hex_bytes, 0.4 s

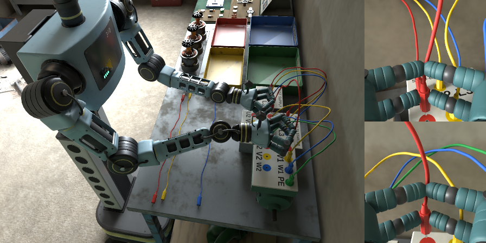R 275 652 501, 99 0 -11, -11 4 -99, 0, tips 19 -5 108, 19 7 108, -19 11 108, -19 -12 108. L 284 764 728, 92 1 -39, -39 8 -92, 0, tips 19 5 108, 19 -7 109, -19 -12 107, -19 11 108. Base. Camera 894, -7 75 66, 100 9 0

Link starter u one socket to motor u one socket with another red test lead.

75180B809800800800FFF80080080080080080080080080080080080075180D805800800800FFF800800800800800800800800800800800800800800800
